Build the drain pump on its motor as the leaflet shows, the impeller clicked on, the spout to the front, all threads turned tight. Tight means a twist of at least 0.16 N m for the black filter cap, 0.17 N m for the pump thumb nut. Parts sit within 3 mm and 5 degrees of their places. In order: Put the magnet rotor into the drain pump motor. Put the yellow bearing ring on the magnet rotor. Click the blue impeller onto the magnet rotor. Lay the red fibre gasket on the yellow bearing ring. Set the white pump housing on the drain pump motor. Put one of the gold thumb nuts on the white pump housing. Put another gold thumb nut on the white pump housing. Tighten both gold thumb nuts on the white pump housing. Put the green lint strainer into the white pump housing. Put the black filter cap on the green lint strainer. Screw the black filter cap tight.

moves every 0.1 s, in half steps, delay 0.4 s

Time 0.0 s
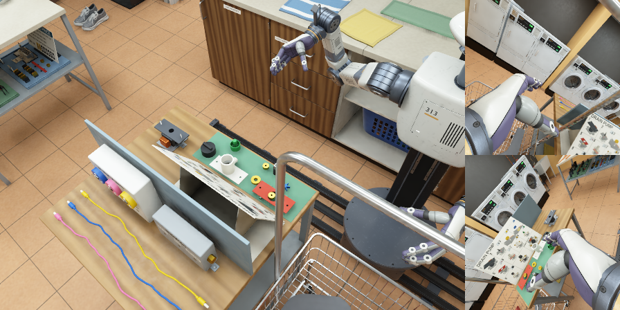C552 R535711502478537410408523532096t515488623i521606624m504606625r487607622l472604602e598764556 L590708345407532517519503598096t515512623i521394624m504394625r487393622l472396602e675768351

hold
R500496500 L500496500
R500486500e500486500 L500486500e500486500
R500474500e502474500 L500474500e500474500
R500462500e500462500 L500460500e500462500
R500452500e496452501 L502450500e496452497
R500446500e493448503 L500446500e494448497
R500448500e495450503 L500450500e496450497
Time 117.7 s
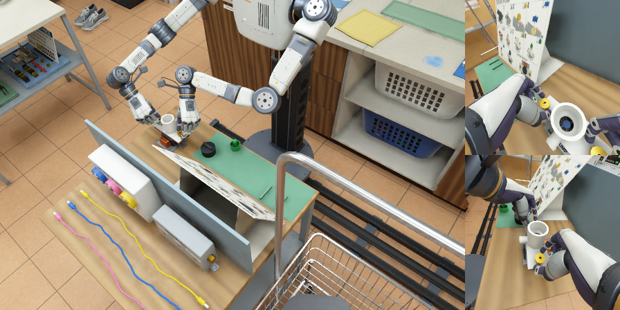C552 R407766504540591514534500406018t515524625i515570625m506543574r490540566l479539560e408726593 L430766484462591482459500591017t515476624i515430626m506457574r490460566l479461559e515733488

Lt500496500i500506500
Rt501501500i500499500 Li500502500
Rt501505499i501495499r500500499l500500499 Lt500495499i500505499
Rt501511497i501490497m500500497r500500497l500500497 Lt500490498i501510497m500500497r500500497l500500498
Rt501514496i501487496l501500497 Lt501485496i502515495
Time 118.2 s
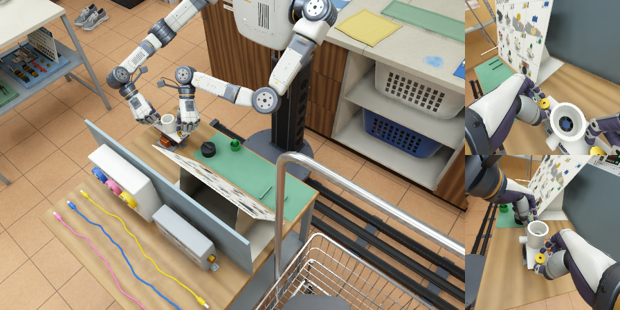C552 R407766503540591514534500406012t515528625i515567625m506543574r490540566l479539560e408726593 L430766484462591482459500591014t515474625i515433626m506457574r490460566l479461559e515733488

Ri501488496m500500497r500500497 Lm500500497l501500497
R500500500500520500500t501514496i502487497m500500497r500500497l501501497 L500500498502520500500t501485496m500500497r500500497
R497500504500562500500m500500497 L501500494502562500500m500500497l501499498
R499500508500596500500m500500497r500500497 L501500492500596500500t501486496m500500497r499500497l500500498e591484411
R501500508500602500500i501488496m500500497r500500497l500500498e522528605 L501500492500602500500m500500497r499500497l500500498e594470407
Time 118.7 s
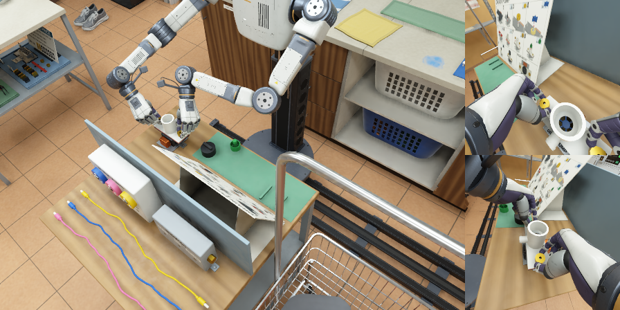C552 R406766504540591514534500406009t515530624i515564625m506543572r490540564l479539557e408726593 L430766484462591482459500591010t515471624i515437625m506456572r491459564l478460558e515733488

R501502506498596500500t502512496i501489496m500500497l500500498e530528580 L499500492500598500500e585462420
R503502505498594500500t503511497i501490497m500500497r500501497l500500498 L497500491502596500500m500500497r500499497l500499498e576456431
R505500505500594500500m500500497l500501498 L497500493502596500500e560448439
R505500505500594500500t502514496i501488496m500501498e563564498 L495502495502594500500m500500497l500499498
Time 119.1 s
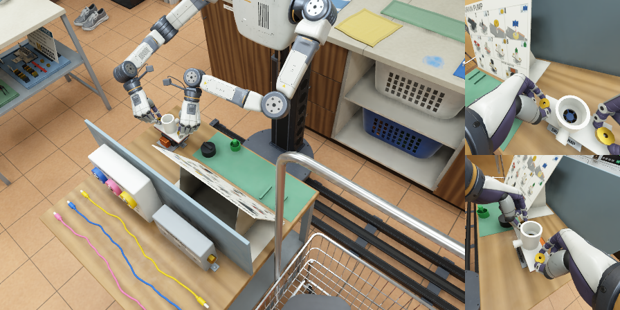C552 R406766504542591499497501400009t515530624i516564625m506543568r490540561l479540554e410729605 L430766484458591498495500600009t515471624i515437625m506456568r490460561l479460555e525732478

R504500503498586500500i502487496r499501499 L495500495502584502500
R502500502498576500500m500501499l500501499 L496500497502572502500m500499498r500499499l500499498
R502500502500566500500r499502499 L496500497502564500500
R502500500500564498500t503513496 L494500497500564500500
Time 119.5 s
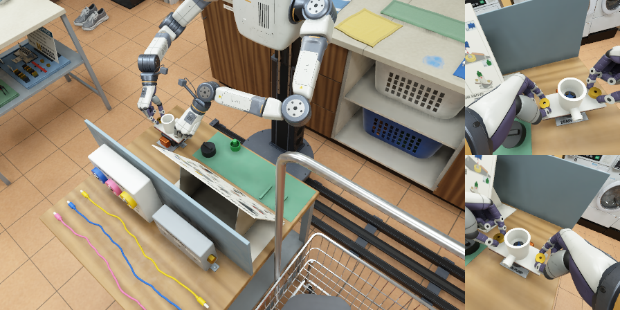C552 R407766504532591473436500423009t514530624i516565625m506543565r491541557l479540552e417736618 L430766484467591525559499581009t516471624i515437625m507456565r490459558l478459553e540724463

R502500500500564498500e548530439 L494500497500562500500r500499499
R504500501502566500500 L494500497500564500500
R504500499502564500500t503514496 L494500499500564500500
R502500498502560500500 L494500501502562500500
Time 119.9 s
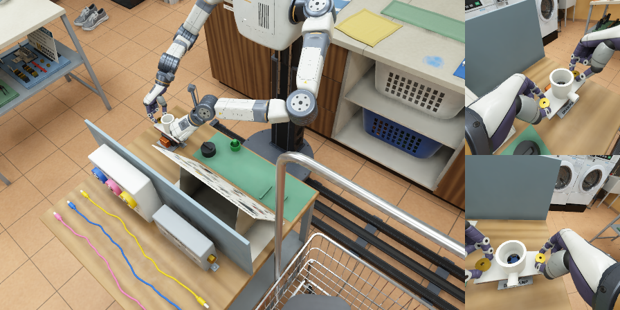C552 R407766504513590459405499468009t514530624i516564625m506545563r490542556l478541551e430748612 L430766484484591539592499538009t516470624i515436625m507456563r490458556l478458551e541712457

R502498500500538500500 L496500501502540500500
R500498500500516500500
hold
hold
